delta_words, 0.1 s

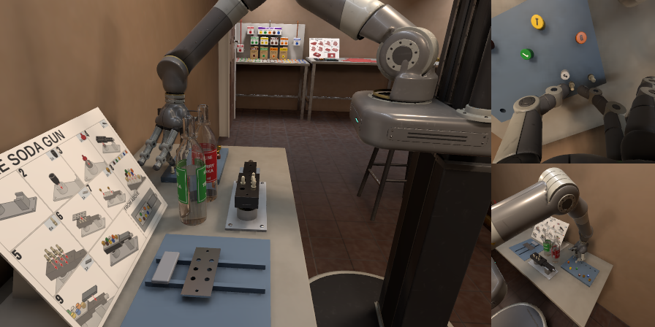R -217 395 985, -4 100 -8, -46 -8 -88, 14, tips 0 -19 176, 30 121 160, 0 18 178, -30 122 159. Base. Camera 451, 1 39 92, 100 -2 0

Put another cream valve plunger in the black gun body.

R down 6 tipaway 0 close 8t500505500i500503497m500496500r500503497 B500500500
